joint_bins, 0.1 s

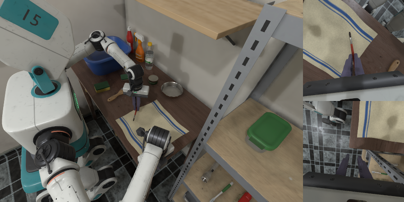R joints 112 80 -97 120 -79 101 -58, 354 -368 85, 0 0 -100, 99 14 0, 32. L joints 109 11 -102 90 -71 82 -49, 431 -5 58, 0 1 -100, -82 58 1, 8. Torso joints 194. Base. Camera 205 -567 769, 34 59 -73, 89 -45 5

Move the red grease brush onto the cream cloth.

128 128 128 128 128 128 128 63 127 114 127 113 131 126 159 0 128 128 128 128
